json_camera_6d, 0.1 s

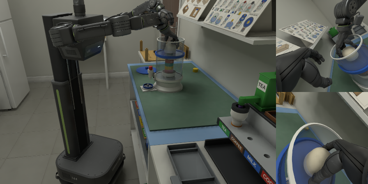R 201 -279 1321, -1 90 43, 92 -16 36, 81, tips 13 -7 104, 20 86 105, 5 86 105, -9 34 54, -18 33 49. L 203 -454 1425, 23 97 13, -55 2 83, 48, tips 13 -9 104, 20 -69 105, 5 -70 105, -9 -34 56, -18 -33 50. Base. Camera 603, -1 -90 -43
{"right": {"position": [0.201, -0.279, 1.321], "rotation": [-0.391, -0.398, 0.830, 0.920, -0.161, 0.357], "gripper": 0.081, "thumb": [0.013, -0.007, 0.104], "index": [0.020, 0.086, 0.105], "middle": [0.005, 0.086, 0.105], "ring": [-0.009, 0.034, 0.054], "little": [-0.018, 0.033, 0.049]}, "left": {"position": [0.203, -0.454, 1.425], "rotation": [-0.801, 0.262, -0.538, -0.554, 0.016, 0.832], "gripper": 0.048, "thumb": [0.013, -0.009, 0.104], "index": [0.020, -0.069, 0.105], "middle": [0.005, -0.070, 0.105], "ring": [-0.009, -0.034, 0.056], "little": [-0.018, -0.033, 0.050]}, "base": [0.000, 0.000, 0.000]}

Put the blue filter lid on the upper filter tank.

{"right": {"position": [0.202, -0.292, 1.315], "rotation": [-0.391, -0.398, 0.830, 0.920, -0.161, 0.357], "gripper": 0.080, "thumb": [0.013, -0.008, 0.105], "index": [0.020, 0.085, 0.105], "middle": [0.005, 0.086, 0.105], "ring": [-0.009, 0.034, 0.055], "little": [-0.017, 0.033, 0.049]}, "left": {"position": [0.198, -0.446, 1.435], "rotation": [-0.790, 0.268, -0.551, -0.570, 0.009, 0.822], "gripper": 0.042, "thumb": [0.013, -0.015, 0.104], "index": [0.020, -0.066, 0.105], "middle": [0.005, -0.068, 0.105], "ring": [-0.009, -0.034, 0.055], "little": [-0.018, -0.033, 0.050]}, "base": [0.000, 0.000, 0.000]}
